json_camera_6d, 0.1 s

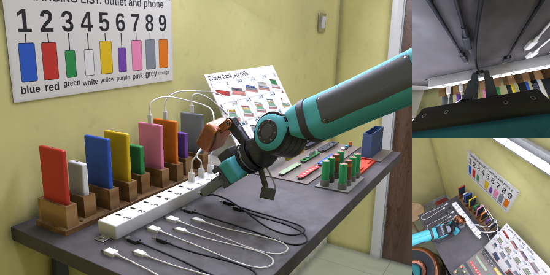R 7 117 999, -64 54 55, -53 21 -82, 15. Base. Camera 384, -1 -97 -23
{"arm": {"position": [0.007, 0.117, 0.999], "rotation": [0.560, 0.813, -0.160, -0.532, 0.205, -0.822], "gripper": 0.015}, "base": [0.000, 0.000, 0.000]}

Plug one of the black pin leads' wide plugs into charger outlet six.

{"arm": {"position": [0.002, 0.102, 0.997], "rotation": [0.717, 0.683, -0.139, -0.384, 0.220, -0.897], "gripper": 0.000}, "base": [0.000, 0.000, 0.000]}
